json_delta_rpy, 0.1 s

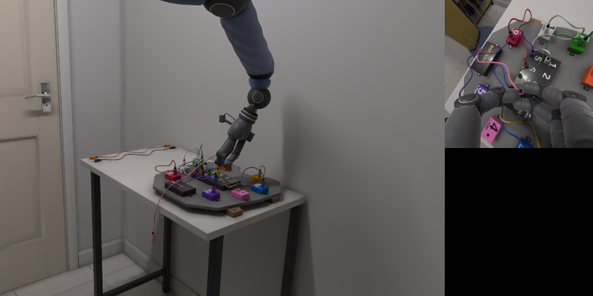R 712 -576 922, -19 38 -91, 98 8 -17, 0, tips 0 -10 158, 15 14 160, -15 1 157. Base. Camera -452 -1096 1335, 88 39 -27, 42 -91 6

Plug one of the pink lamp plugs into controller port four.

{"arm": {"position": {"x": 3.3, "y": -2.3, "z": -3.8}, "rotation": {"roll": 0.4, "pitch": 0.6, "yaw": -0.5}}}
